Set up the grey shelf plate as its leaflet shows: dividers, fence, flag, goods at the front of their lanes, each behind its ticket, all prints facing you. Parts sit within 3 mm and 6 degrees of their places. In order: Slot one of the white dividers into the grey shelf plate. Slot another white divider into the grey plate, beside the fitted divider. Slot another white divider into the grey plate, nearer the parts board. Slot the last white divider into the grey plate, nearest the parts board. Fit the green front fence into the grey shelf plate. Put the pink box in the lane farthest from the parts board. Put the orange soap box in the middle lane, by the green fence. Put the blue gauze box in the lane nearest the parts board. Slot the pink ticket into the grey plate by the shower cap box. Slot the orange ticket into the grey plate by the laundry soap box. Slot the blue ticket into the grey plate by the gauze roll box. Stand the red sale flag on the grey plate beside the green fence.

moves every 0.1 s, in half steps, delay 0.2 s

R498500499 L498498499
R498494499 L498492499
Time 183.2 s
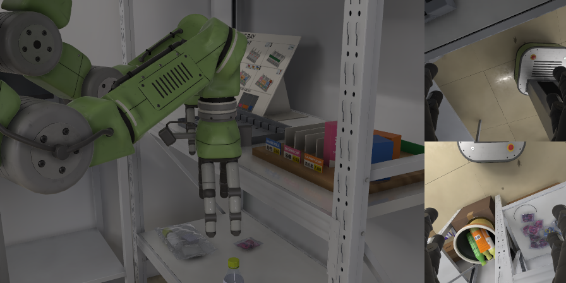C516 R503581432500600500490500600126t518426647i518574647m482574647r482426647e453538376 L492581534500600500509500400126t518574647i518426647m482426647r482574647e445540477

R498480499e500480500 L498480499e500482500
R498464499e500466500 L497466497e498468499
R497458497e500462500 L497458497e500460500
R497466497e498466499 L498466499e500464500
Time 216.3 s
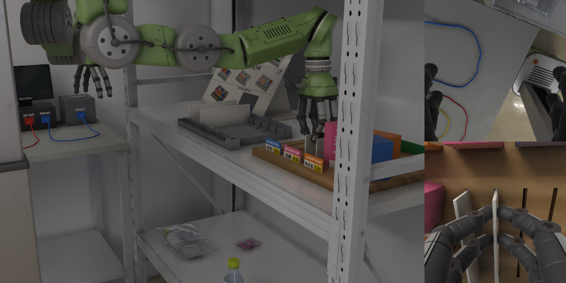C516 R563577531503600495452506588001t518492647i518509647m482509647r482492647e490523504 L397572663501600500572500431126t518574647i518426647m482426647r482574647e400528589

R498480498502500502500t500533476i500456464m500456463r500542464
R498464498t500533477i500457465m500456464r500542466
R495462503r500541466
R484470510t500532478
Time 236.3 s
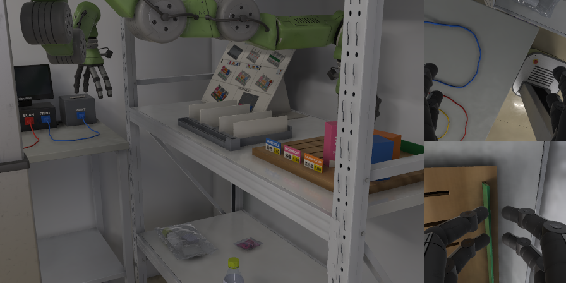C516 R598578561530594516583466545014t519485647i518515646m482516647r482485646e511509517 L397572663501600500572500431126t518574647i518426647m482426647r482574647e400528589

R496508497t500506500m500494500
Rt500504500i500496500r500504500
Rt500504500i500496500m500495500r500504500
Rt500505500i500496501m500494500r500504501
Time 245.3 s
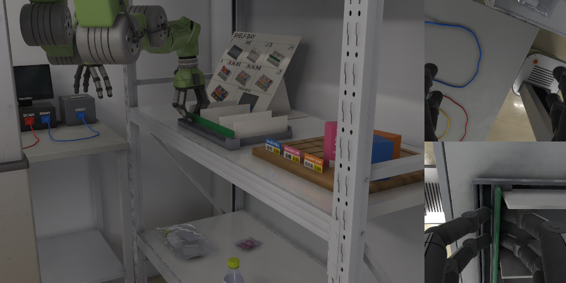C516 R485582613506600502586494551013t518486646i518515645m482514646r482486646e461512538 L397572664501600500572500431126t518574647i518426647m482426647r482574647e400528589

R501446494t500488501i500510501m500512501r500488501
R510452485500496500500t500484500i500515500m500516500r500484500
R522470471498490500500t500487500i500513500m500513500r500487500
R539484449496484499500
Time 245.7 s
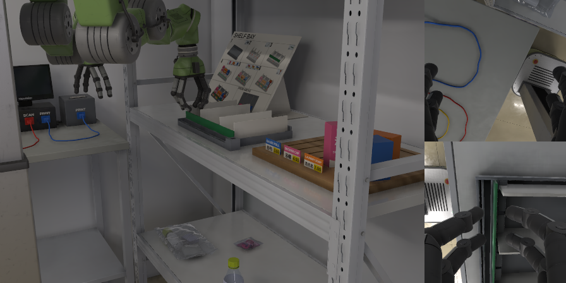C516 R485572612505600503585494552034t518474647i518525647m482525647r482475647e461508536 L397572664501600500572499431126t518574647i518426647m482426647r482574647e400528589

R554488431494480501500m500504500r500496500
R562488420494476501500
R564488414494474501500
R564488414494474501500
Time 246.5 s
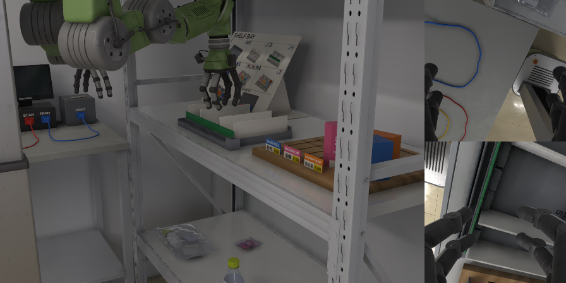C516 R509567583504600497564499577050t518467647i518533647m482533647r482467647e466509519 L397572663501600500572499431126t518574647i518426647m482426647r482574647e400528589

R566490414492474501500
R566490414492474501500
R566488414494474501500
R564488414494474501500
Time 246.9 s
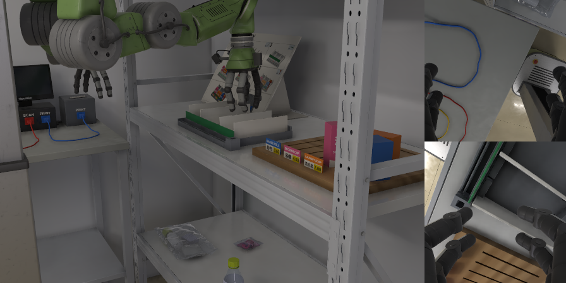C516 R523565565504600494547504588050t518467647i518533647m482533647r482467647e469512512 L397572663501600500572499431126t518574647i518426647m482426647r482574647e400528589

R564488416494474503500
R564490416494474503500
R566490416494474501500
R566490416494474501500
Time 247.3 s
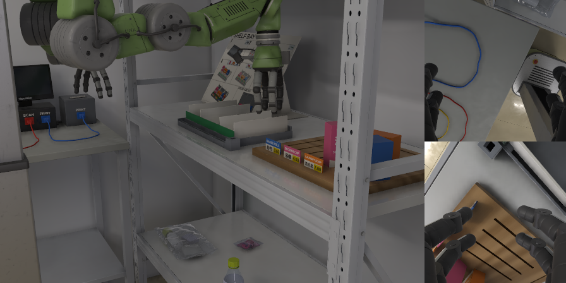C516 R540562544503599490526509596050t518467647i518533647m482533647r482467647e476512506 L397572663501600500572499431126t518574647i518426647m482426647r482574647e400528589

R566488416494474503500
R564488416494474503500
R564488416494474503500
R564488418494474501500
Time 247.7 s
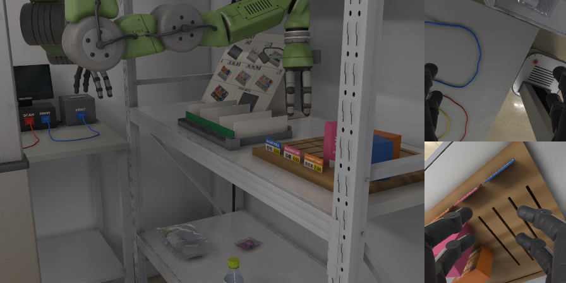C516 R553561529502599487508512599050t518467647i518533647m482533647r482467647e482512503 L397572663501600500572499431126t518574647i518426647m482426647r482574647e400528589

R561488422496474501500
R550490434496480501500
R535492452496486501500
R520496472498492500500
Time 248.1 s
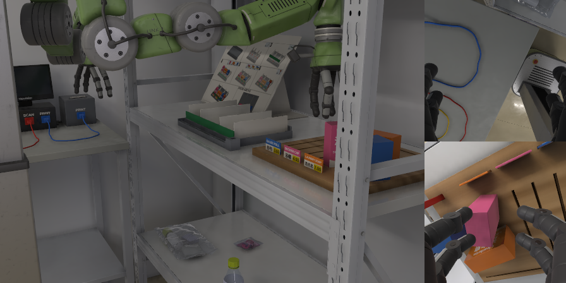C516 R568558510502599484487516598050t518467647i518533647m482533647r482467647e493512499 L397572663501600500572500431126t518574647i518426647m482426647r482574647e400528589

R508498489498496500500
hold
hold
hold
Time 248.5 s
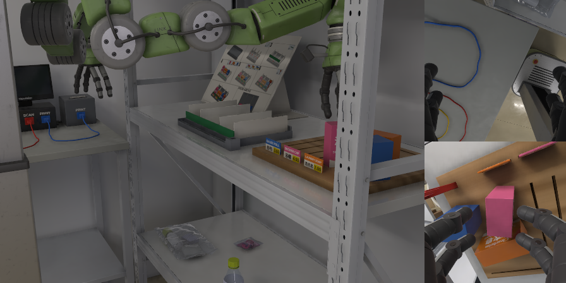C516 R571558506502598483483517597050t518467647i518533647m482533647r482467647e496511498 L397572663501600500572500431126t518574647i518426647m482426647r482574647e400528589

hold
R498500500
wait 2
R498500500
R498510500
R498522500500500498500
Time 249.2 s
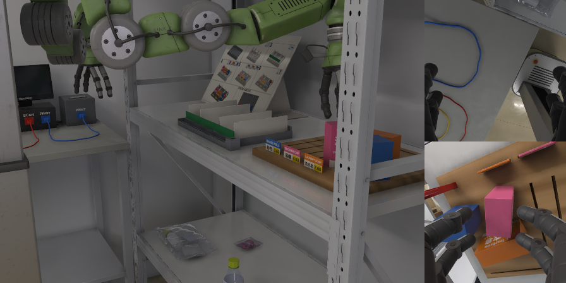C516 R570558506502598483483518597050t518467647i518533647m482533647r482467647e496512498 L397572663501600500572500431126t518574647i518426647m482426647r482574647e400528589

R496530499
R496536499
R498538500
R498536500
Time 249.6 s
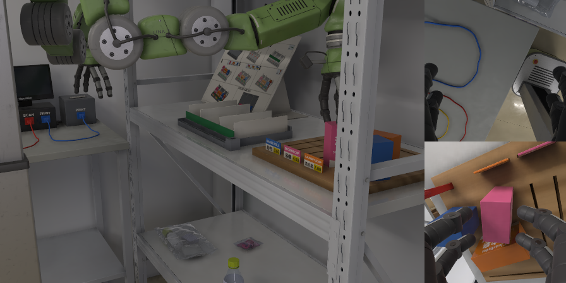C516 R570563507503598482484518597050t518467647i518533647m482533647r482467647e495515498 L397572663501600500572500431126t518574647i518426647m482426647r482574647e400528589

R498532498
R498528498t500503500i500497500m500497500r500503500
R498518498t500505500i500495500m500495500r500505500
R498508500t500505500r500505500
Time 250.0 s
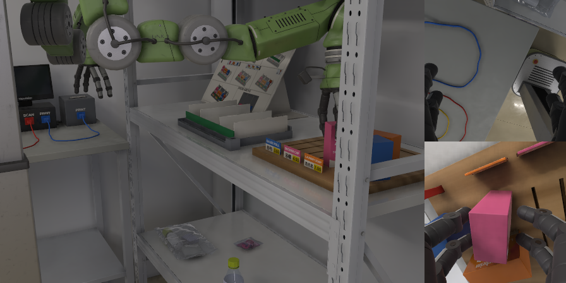C516 R570570507503598483483518597050t518467647i518533647m482533647r482467647e494518498 L397572663501600500572500431126t518574647i518426647m482426647r482574647e400528589

Rt500505500i500495500m500495500r500505500
Rt500505500i500495500m500495500r500505500
Rt500505500i500495500m500495500r500505500
Rt500505500i500495500m500495500r500505500
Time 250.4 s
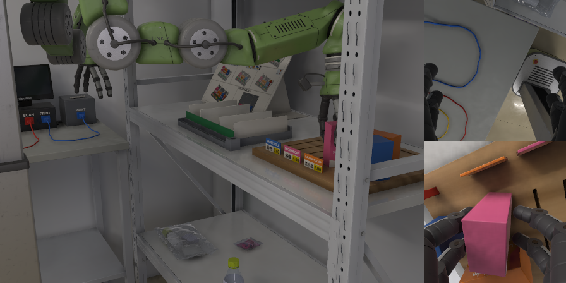C516 R570573507503598483483518597040t518472647i518528647m482528647r482472647e494520498 L397572663501600500572500431126t518574647i518426647m482426647r482574647e400528589

Rt500501500i500498500m500498500r500502500
Rt500505498i500492498m500493498r500507498
R498496498t500509497i500486496m500487496r500513496
R498478498t500511496i500484495m500484495r500516495
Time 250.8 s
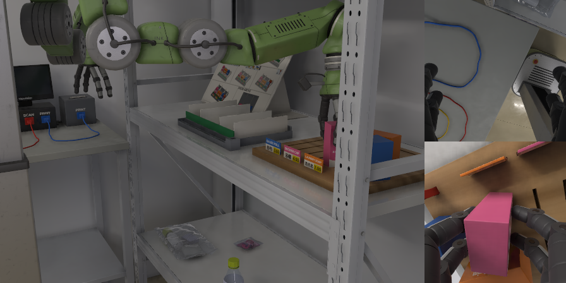C516 R570573507503598483484518597034t518476647i518525647m482525647r482475647e494520498 L397572663501600500572500431126t518574647i518426647m482426647r482574647e400528589

R496460499r500514495
R489464509502504500500
R477476521502508500500
R462482541502514500500r500513496
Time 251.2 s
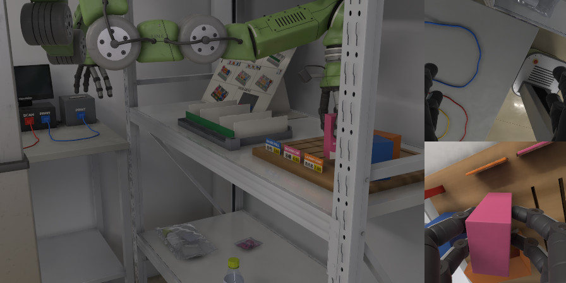C516 R570567507503599483485517597031t518477646i518524647m482524646r482477646e494517498 L397572663501600500572500431126t518574647i518426647m482426647r482574647e400528589

R445486559502522500500
R436488570502526500500
R431486575502526500500
R429486577502528502500e469488522
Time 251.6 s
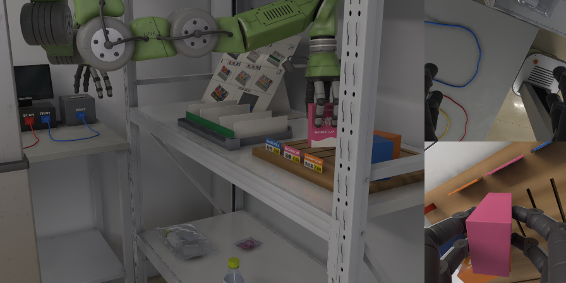C516 R559564519501599484499516599031t518477646i518524647m482524646r482477646e487514501 L397572663501600500572500431126t518574647i518426647m482426647r482574647e400528589

R429488575504528503500e473498522
R431488575504528503500e475500523
R431486575502528500500e479498523
R431486575502528502500e480496526
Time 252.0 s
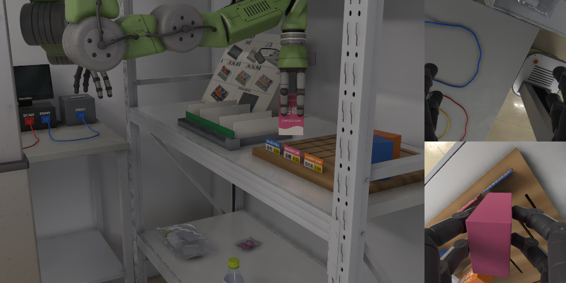C516 R546561534499599485517515598031t518477646i518524647m482524646r482477646e482513505 L397572663501600500572500431126t518574647i518426647m482426647r482574647e400528589

R431486577502528502500e482494526
R433488577502528502500e484492528
R434490580502528502500e488488531
R442494585502528502500
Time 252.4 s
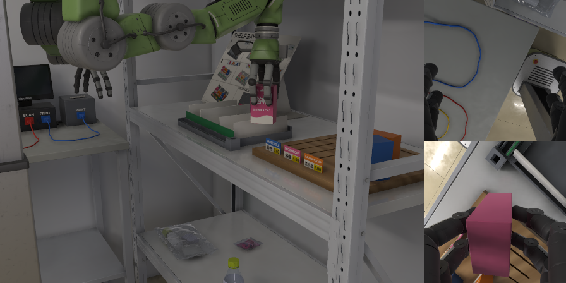C516 R531559551496599487537514592031t518477646i518524647m482524646r482477646e477512510 L397572663501600500572500431126t518574647i518426647m482426647r482574647e400528589

R449498588502528502500
R453498590502528502500e503488551
R453498590502528500500e503492553
R453498588502526500500e500486555
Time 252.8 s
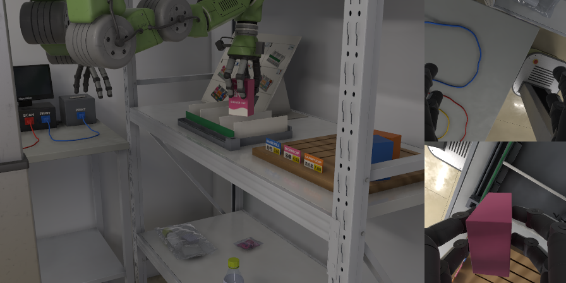C516 R517558573491599488557515581031t518477646i518524647m482524646r482477646e475508521 L397572664501600500572500431126t518574647i518426647m482426647r482574647e400528589

R453496588502528502500e502484559
R451498590500528502500e501492563 Le500500502
R453498590500528500500
R453498590502528500500
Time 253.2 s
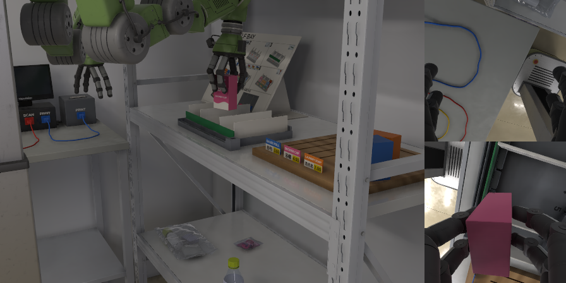C516 R508558591489599489571516569031t518477646i518524647m482524646r482477646e475505530 L397572664501600500572500431126t518574647i518426647m482426647r482574647e400528589

R456496587502526500500i500484494m500485495
R461498575502522500500
R469500560502520500500
R481512536502512500500
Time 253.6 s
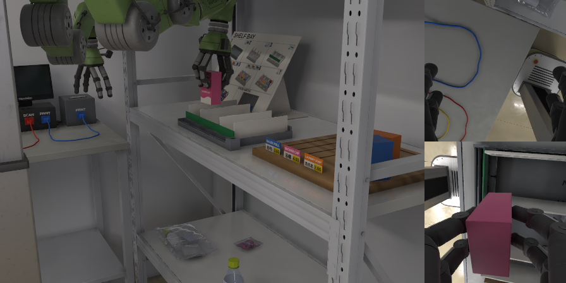C516 R497558613486599490584517552031t518477646i518524646m482524646r482477646e474499548 L397572664501600500572500431126t518574647i518426647m482426647r482574647e400528588

R492528517502506500500
R497546504
R500556498
R501552496
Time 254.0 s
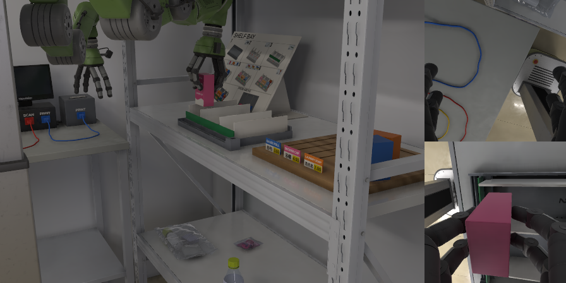C516 R494562618485598491587518546031t518477646i518524646m482524646r482477646e474498552 L397572664501600500572500431126t518574647i518426647m482426647r482574647e400528588

R499542496
R499522496
R499506496
hold
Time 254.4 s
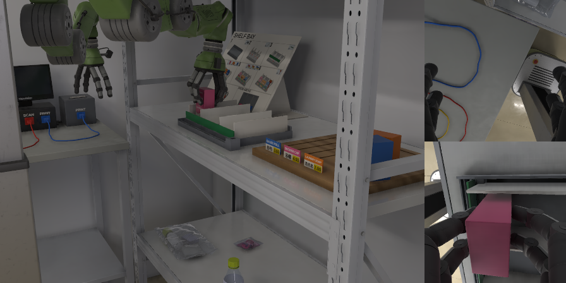C516 R494573618485598491587518546031t518477646i518524646m482524646r482477646e474505552 L397572664501600500572500431126t518574647i518426647m482426647r482574647e400528588

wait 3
R499498496
hold
hold
R499498496
R497502494503500496500
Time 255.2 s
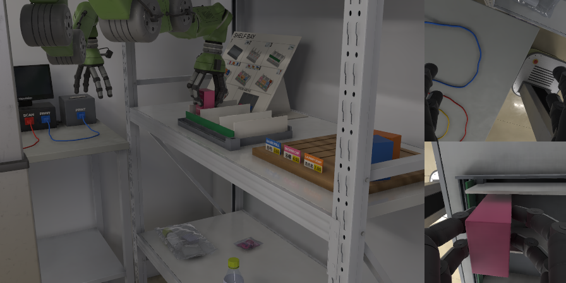C516 R495573618485599492587517546031t518477646i518524646m482524646r482477646e474505552 L397572664501600500572499431126t518574647i518426647m482426647r482574647e400528589

R495506493503498494500e491524491
R493508493503498496500
R497506494
R499506496
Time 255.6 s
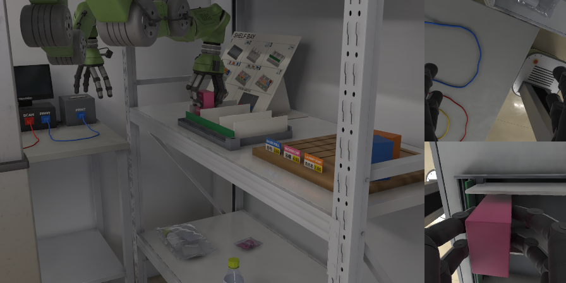C516 R494574618487599493587514547031t518477646i518524646m482524646r482477646e473508550 L397572664501600500572500431126t518574647i518426647m482426647r482574647e400528589

R499508496
R498506498
R498504498
R499504496
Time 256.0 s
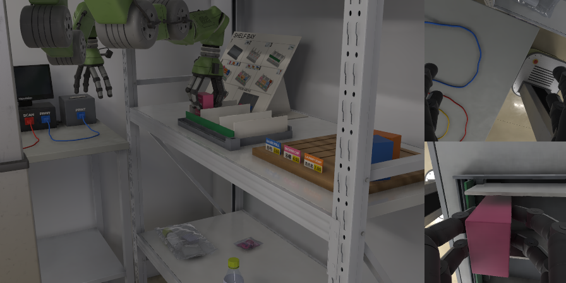C516 R494576617488599493587514547031t518477646i518524646m482524646r482477646e473510550 L397572664501600500572499431126t518574647i518426647m482426647r482574647e400528589

hold
R501502496
hold
hold
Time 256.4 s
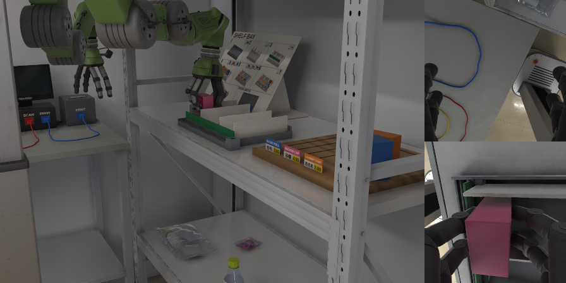C516 R494577618488599493587514547031t518477646i518524646m482524646r482477646e473510550 L397572664501600500572499431126t518574647i518426647m482426647r482574647e400528589

R499500496t500507499i500488497m500489497r500510498
R499498496t500502499i500496499m500496499r500503499
Rt500499500i500501500m500501500r500499500
Ri500501500m500501500r500499500
Rt500499500i500502500m500502500r500499500
Rt500498500i500502500m500502500r500498500
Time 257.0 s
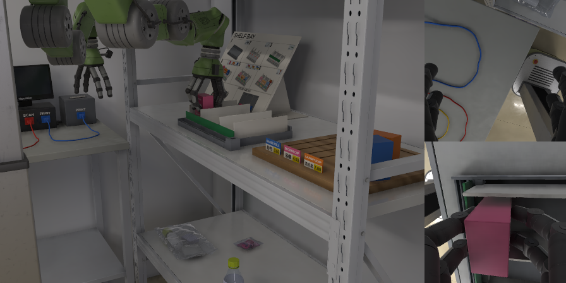C516 R494577618487599493587514547033t518476646i518525646m482525646r482475646e473510550 L397572664501600500572499431126t518574647i518426647m482426647r482574647e400528589

Rt500494500i500505500m500506500r500495500
R499494496t500493500i500507500m500507500r500493500
R499478496i500505500
R498460498t500497500
R498450498i500501500
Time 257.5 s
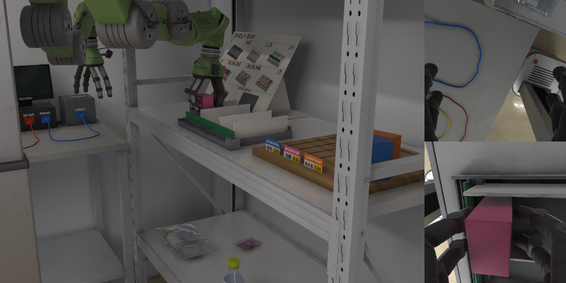C516 R494577617488599493587514547044t518470646i518530647m482530646r482470646e473510550 L397572664501600500572499431126t518574647i518426647m482426647r482574647e400528589

R498448498
R499448496
R501450494t500499500i500501500m500501500r500499500
R510460485
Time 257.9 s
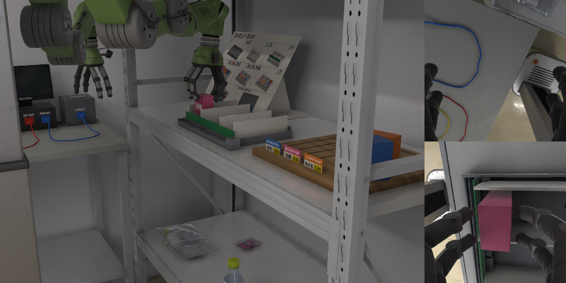C516 R494567618488599494587514547050t518467646i518533646m482533646r482467646e472505549 L397572664501600500572499431126t518574647i518426647m482426647r482574647e400528589

R522474475498498498500i500501500r500499500
R537488453i500501500
R554494433496496497500
R568498421
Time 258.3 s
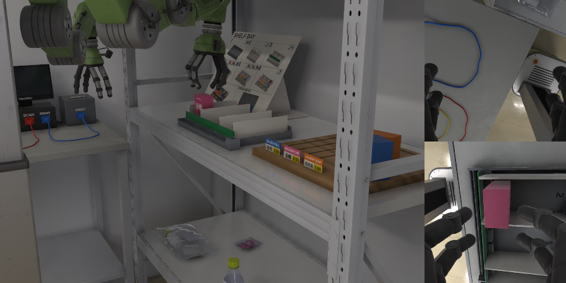C516 R496559615488599493587513548051t518466646i518533646m482534646r482467646e473500548 L397572664501600500572499431126t518574647i518426647m482426647r482574647e400528589

R570500417496496499500
R572500415494496497500
R572498417494496497500
R570498419494496497500
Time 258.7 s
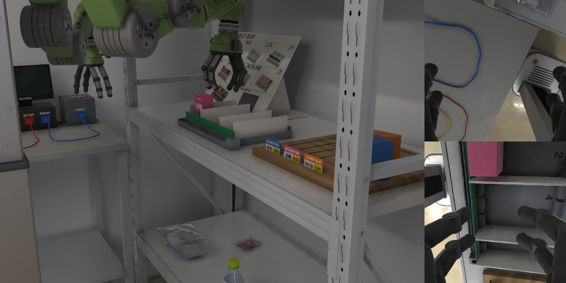C516 R510558599490599491586513550052t518466646i518534646m482534646r482466646e477502538 L397572663501600500572499431126t518574647i518426647m482426647r482574647e400528589

R570498417494494497500
R572498417494494497500
R572498415494496497500
R570498417494496497500
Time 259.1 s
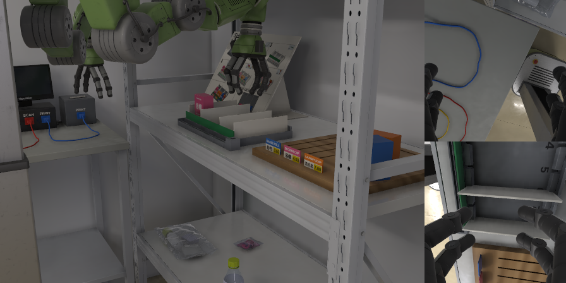C516 R528558579492599487584514553052t518466646i518534646m482534646r482466646e484504528 L397572664501600500572499431126t518574647i518426647m482426647r482574647e400528589

R570500417494496497500
R572500417494496497500
R572498417496496497500
R570498417496496497500
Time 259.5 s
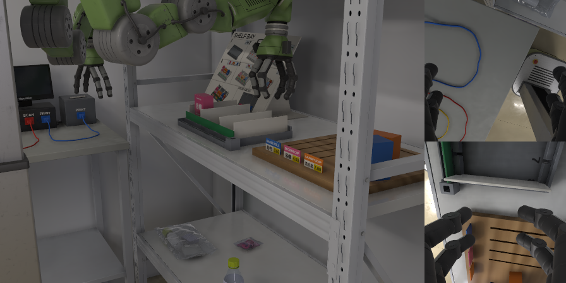C516 R542558564494598483582515555052t518466646i518534646m482534646r482466646e488505523 L397572663501600500572499431126t518574647i518426647m482426647r482574647e400528589

R570498417494496497500
R570498417494496497500
R572498417497494495500
R572498417497494495500
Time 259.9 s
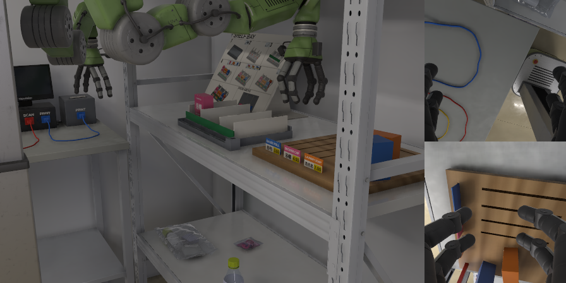C516 R558558546495598480581515557052t518466646i518534646m482534646r482466646e496506517 L397572663501600500572499431126t518574647i518426647m482426647r482574647e400528589

R570498417494496497500
R570498419494496497500
R570498421495496495500
R565498426497496495500
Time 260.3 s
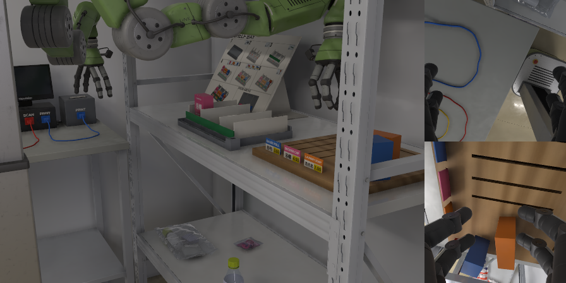C516 R574558528497597477579516559052t518466646i518534646m482534646r482466646e505506511 L397572663501600500572499431126t518574647i518426647m482426647r482574647e400528589

R555498437496496497500
R536508457
R517516478
R505514493
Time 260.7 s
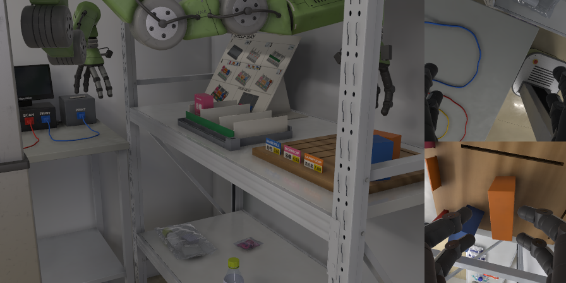C516 R589558511499596474577518561052t518466646i518534646m482534646r482466646e516504505 L397572663501600500572500431126t518574647i518426647m482426647r482574647e400528589

hold
hold
hold
R496498499500500498500
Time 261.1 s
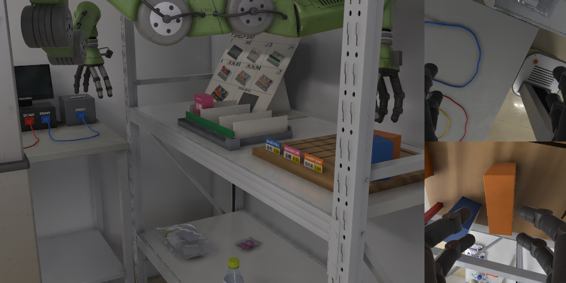C516 R591561509499596473577517561052t518466646i518534646m482534646r482466646e517505505 L397572663501600500572500431126t518574647i518426647m482426647r482574647e400528589

hold
R498508500
R498522500498498500500
R498532500
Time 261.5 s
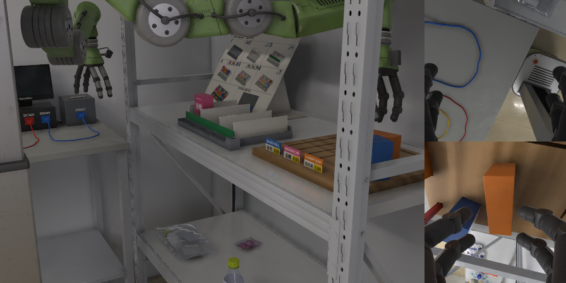C516 R591561509500596473578517561052t518466646i518534646m482534646r482466646e516505505 L397572663501600500572500431126t518574647i518426647m482426647r482574647e400528589

R498538500
R498536500
R496532497
R496522497t500505500i500495500m500495500r500505500
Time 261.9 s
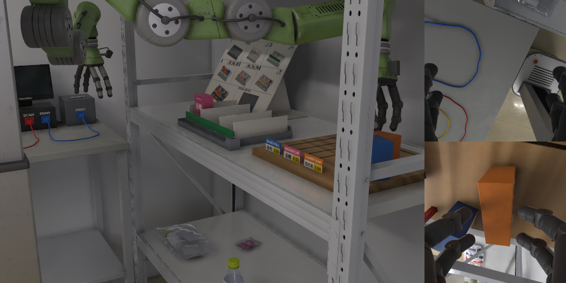C516 R591567510500596472577517561052t518466646i518534646m482534646r482466646e516508505 L397572663501600500572500431126t518574647i518426647m482426647r482574647e400528589

R498512498
Ri500495500
Rt500505500i500495500m500495500r500505500
Ri500495500m500495500
